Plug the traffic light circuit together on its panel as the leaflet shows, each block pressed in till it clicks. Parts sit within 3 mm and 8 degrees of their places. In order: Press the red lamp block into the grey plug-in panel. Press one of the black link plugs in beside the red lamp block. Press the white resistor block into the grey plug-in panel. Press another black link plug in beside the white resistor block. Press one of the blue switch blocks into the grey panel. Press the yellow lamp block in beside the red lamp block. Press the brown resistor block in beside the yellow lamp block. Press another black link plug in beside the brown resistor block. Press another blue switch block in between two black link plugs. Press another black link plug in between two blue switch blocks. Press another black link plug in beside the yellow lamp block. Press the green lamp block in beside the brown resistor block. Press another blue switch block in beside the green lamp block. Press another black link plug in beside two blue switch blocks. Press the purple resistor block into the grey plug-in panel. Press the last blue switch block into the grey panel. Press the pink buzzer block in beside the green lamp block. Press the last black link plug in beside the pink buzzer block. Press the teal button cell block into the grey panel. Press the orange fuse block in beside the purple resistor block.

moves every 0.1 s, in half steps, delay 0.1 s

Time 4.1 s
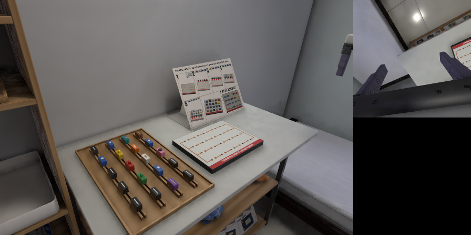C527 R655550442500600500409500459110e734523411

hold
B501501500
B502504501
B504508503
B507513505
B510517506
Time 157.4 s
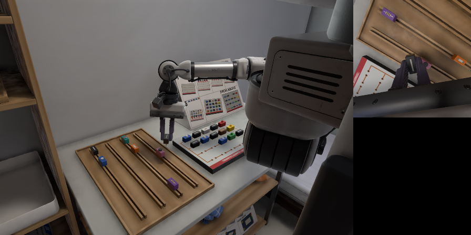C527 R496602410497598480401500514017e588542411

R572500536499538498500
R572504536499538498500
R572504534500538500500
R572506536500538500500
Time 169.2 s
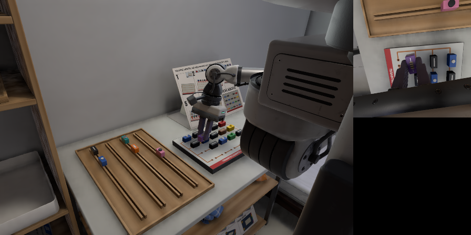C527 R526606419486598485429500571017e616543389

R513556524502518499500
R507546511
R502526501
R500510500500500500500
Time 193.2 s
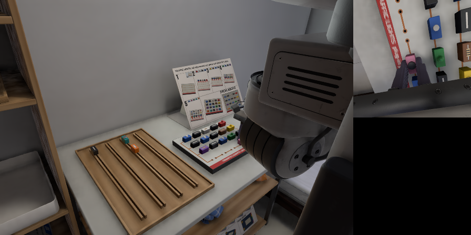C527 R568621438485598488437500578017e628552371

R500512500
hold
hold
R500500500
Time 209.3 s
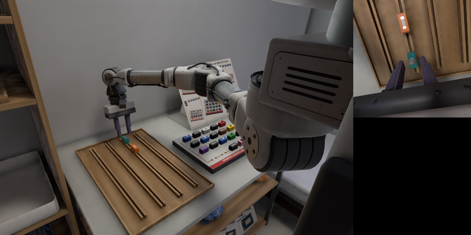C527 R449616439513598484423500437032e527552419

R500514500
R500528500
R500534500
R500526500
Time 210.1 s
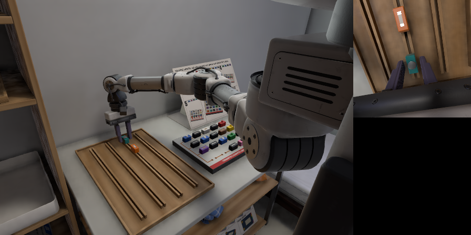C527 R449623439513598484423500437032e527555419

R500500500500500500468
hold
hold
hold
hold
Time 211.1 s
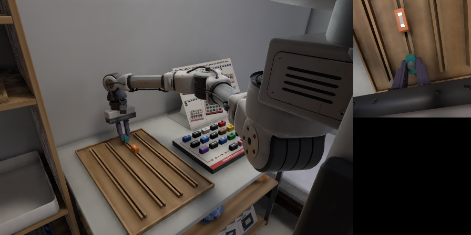C527 R449620439512598485423500437017e527554419

R540428493500518500500
R561448488500528500500
R575470486498534501500
R579482485498536501500
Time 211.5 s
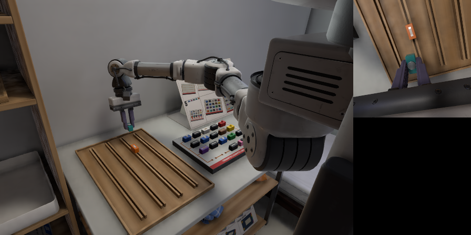C527 R457606438511598484416500446017e537547421

R579488485498538499500
R578490483499540498500
R579490485498540501500
R579492485498538501500
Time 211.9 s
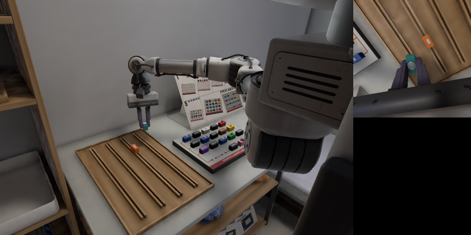C527 R473603435506598481404500471017e557545421

R581494484498538501500
R578494483500538500500
R579494485500538500500
R579496487499538498500
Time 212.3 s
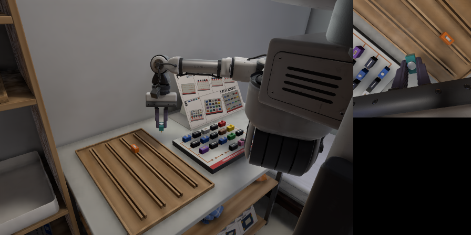C527 R489602431500598480400499498017e576544416

R579498487498538499500
R579498485498538501500
R581500484500538500500
R581502484500538500500
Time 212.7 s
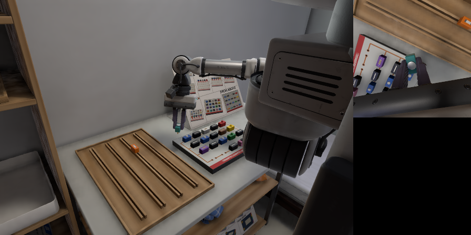C527 R506602428495598481403500525017e594543408

R579504487500538500500
R577504487498538501500
R579504487498538499500
R581506486499538498500
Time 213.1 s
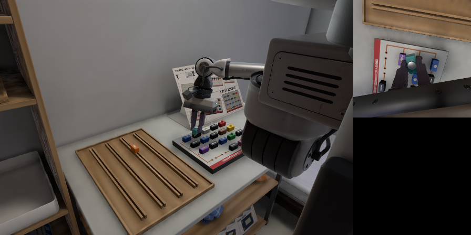C527 R522602425489598483414499550017e610543396

R581508486500536500500
R581514486500536500500
R573530486500530500500
R557552489500520500500
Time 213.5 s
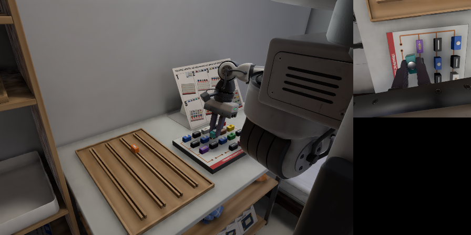C527 R539604422485598486430500571017e623543380

R537560492500510500500
R518552497
R506534500
R500516500
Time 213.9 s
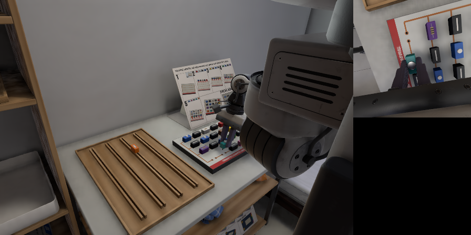C527 R547615421484598488437500578017e628548372

hold
hold
hold
R501502502
R501506502
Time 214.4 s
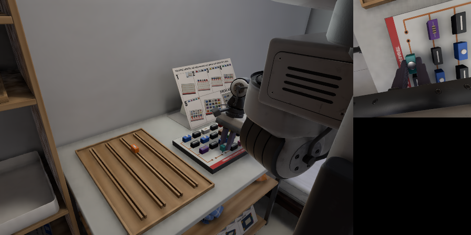C527 R547617421484598488437500578017e628549372

R500510500
R500512500
R500512500
R500512500
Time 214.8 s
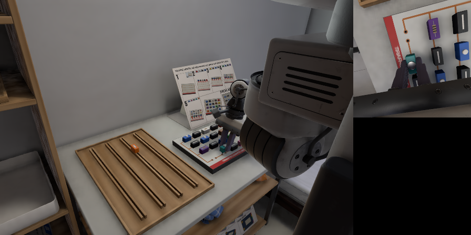C527 R547618421484598488437500578017e628550372

R500512500
R500512500
R500512500
R500510500
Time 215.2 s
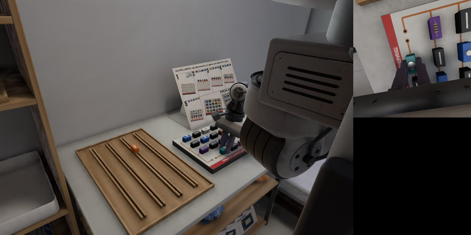C527 R547621421484598488437500578017e628551373

R500510500
hold
hold
R500500500500500500500
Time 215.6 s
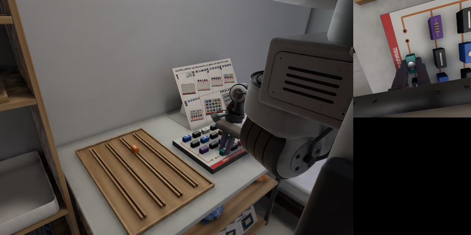C527 R547622421484598487437500578017e627552373

hold
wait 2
R500500500500500500515
hold
hold
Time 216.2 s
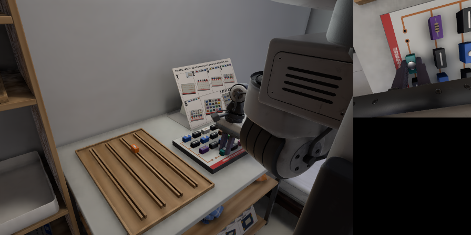C527 R547622421484598487437500578017e627552373

hold
hold
hold
R500498500
R498480501
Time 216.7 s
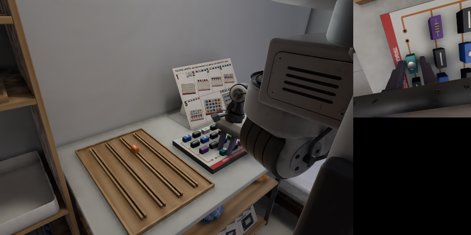C527 R547622421484598487437500578032e627552373

R496458501
R479440499500494500500
R461436500500486500500
R444450501500474500500
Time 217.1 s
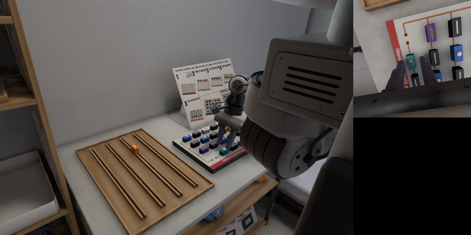C527 R545613421484598487435500576032e627548374

R438472502500466500500
R434486501500462500500
R434494501500460500500
R434496501500460500500
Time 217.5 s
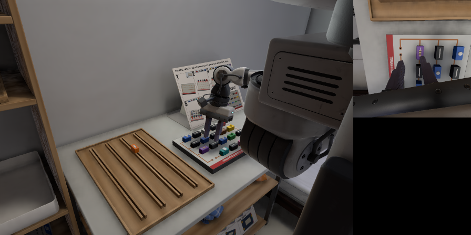C527 R532607421488598484419500558032e619545385

R434496501500462500500
R434496501500462500500
R435498503500462500500
R436500501500460500500
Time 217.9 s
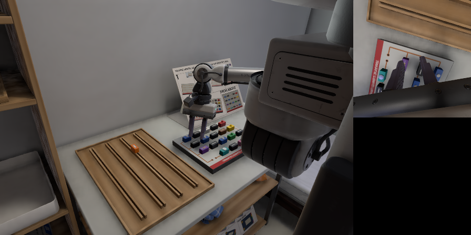C527 R518606421494598481406500534032e608545398

R436500501500460500500
R434500501501462502500
R435500503501462502500
R435502503500462500500
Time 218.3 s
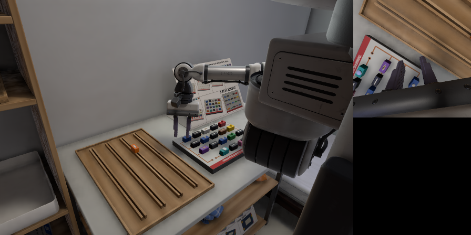C527 R505606422499598480400500506032e595545408

R435504503500460500500
R436506503500460500500
R436506503502462499500
R435508503502462499500
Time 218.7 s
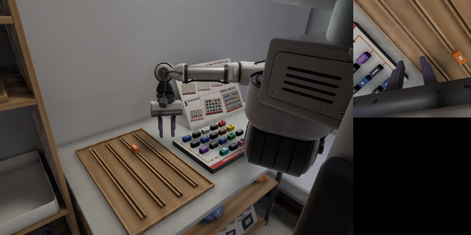C527 R492607423505598480402500478032e580546415

R435510503500460500500
R436510503501460502500
R435510503501462502500
R426514503500466500500
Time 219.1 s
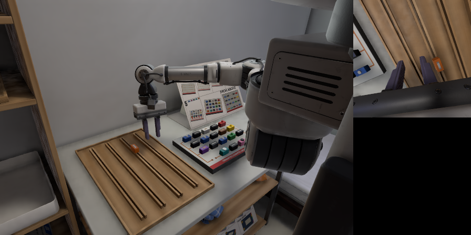C527 R478609423510598482412500452032e564547420

R418522504500470500500
R430532502502480499500
R455536502
R480526501
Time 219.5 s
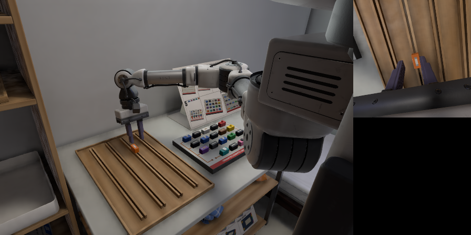C527 R463614424513598484423500437032e547549421

hold
hold
R500500500
R500502500
R500512500
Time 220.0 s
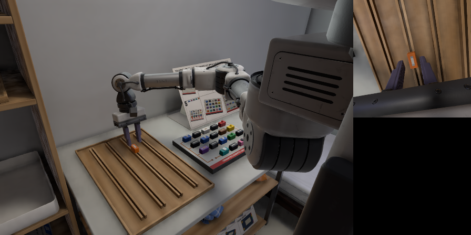C527 R462616424513598485423500437032e544551421

R500526500
R500532500
R500528500
R500518500
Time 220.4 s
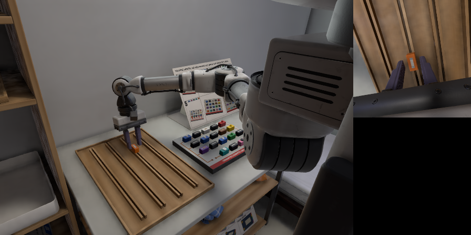C527 R462620424513598485422500437032e544553421

R500510500
hold
R500502500
R500502500500500500468
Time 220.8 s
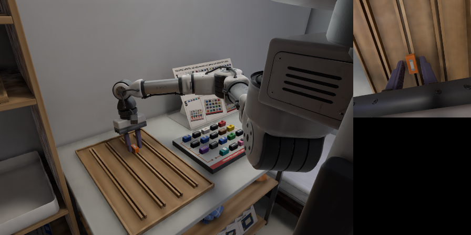C527 R462623424513598485422500437032e544554421

hold
hold
hold
hold
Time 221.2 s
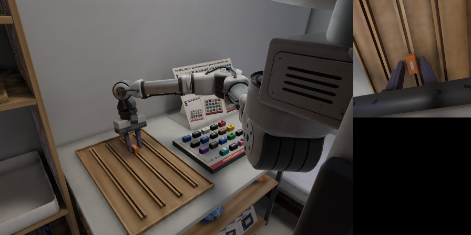C527 R462623424513598485422500437026e544555421

hold
R500496500
R500480500
R500458500
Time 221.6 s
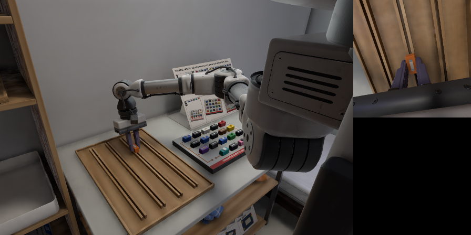C527 R462623424513598485422500437017e544555421

R510436499500506500500
R524424498500514500500
R540434493498524501500
R549454491498532501500
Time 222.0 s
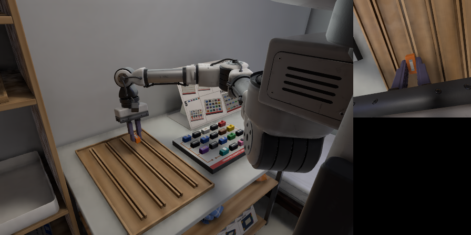C527 R465609424511598484419500442017e547549421

R555474489498538501500
R559486490500538500500
R559490490500536500500
R559492490500536500500
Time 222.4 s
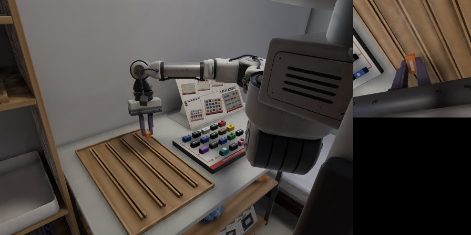C527 R477604421507598482406500465017e561545420

R559492490498538501500
R559492490498538499500
R559494490499536498500
R559496490500536500500
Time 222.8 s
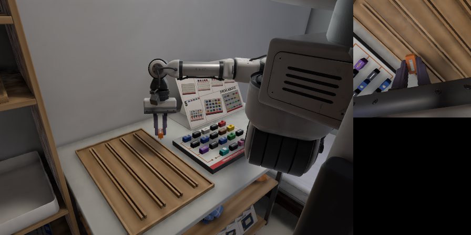C527 R489603419502598480400500491017e576544416

R562496491500538500500
R560496492500538500500
R559496490500536500500
R559498490498536501500
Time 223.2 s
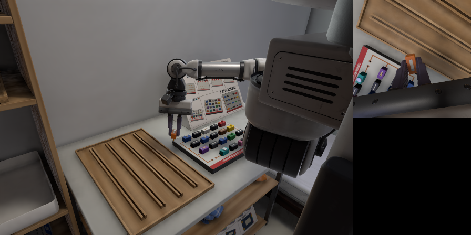C527 R501602417496598481402500518017e590543410

R560500492498536501500
R560502492500536500500
R559502490500538500500
R561504490499538498500
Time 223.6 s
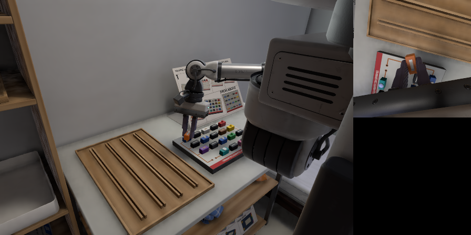C527 R514602415491598482409499542017e604542401

R562504491498536499500
R560506492500536500500
R560512492500536500500
R560520492500536500500
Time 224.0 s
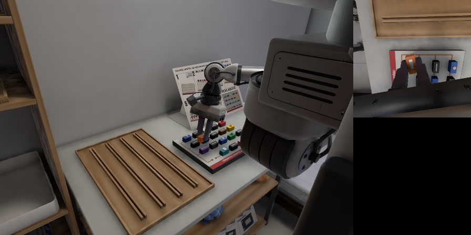C527 R526603413487598485424500565017e616542389

R552540492500528500500
R542558495500520500500
R524556496
R510542499499504498500
